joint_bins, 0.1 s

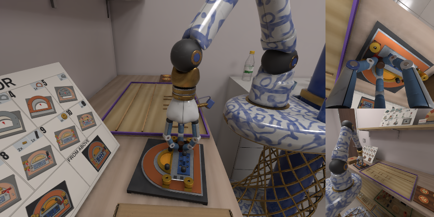R joints -33 32 3 108 -2 40 -51, 420 259 42, 0 1 -100, 4 100 1, 12, tips 0 -13 145, 14 8 145, -12 7 145. Torso joints 550. Base. Camera 451 669 348, 5 -90 -42, -100 -6 1

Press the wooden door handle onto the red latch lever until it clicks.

128 128 128 128 128 127 128 29 128 128 128 128 128 128 128 128 128 128 128 128 128
